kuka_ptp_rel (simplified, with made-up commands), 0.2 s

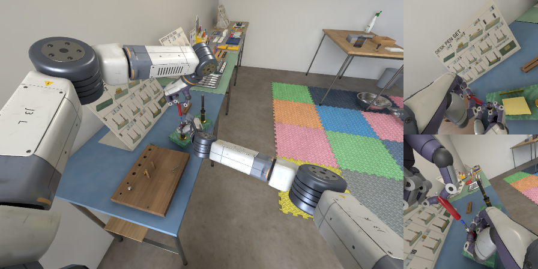R joints 63 1 -86 71 -1 -42 148, 655 221 872, 29 85 -44, 94 -33 0, 1, tips 18 34 106, 19 56 108, 7 44 70, -10 40 62, -21 39 56. L joints 106 20 -111 70 81 -105 129, 647 219 978, 0 0 -100, -8 -100 0, 2, tips 18 -34 106, 18 -57 108, 6 -45 63, -10 -43 56, -22 -42 51. Torso joints 632. Head 12 44. Camera 131 17 1348, 71 15 -69, 20 -98 0

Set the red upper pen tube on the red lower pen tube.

R: GRIP(0.0)
R: SET_middle({middle_x 0.0, middle_y 0.1, middle_z -1.8})
R: SET_ring({ring_x 0.1, ring_y -0.1, ring_z -2.6})
L: PTP_REL {A1 -0.02, A2 -0.03, A3 -0.01, A4 -0.05, A5 0.00, A6 0.01, A7 -0.03}
L: GRIP(0.0)
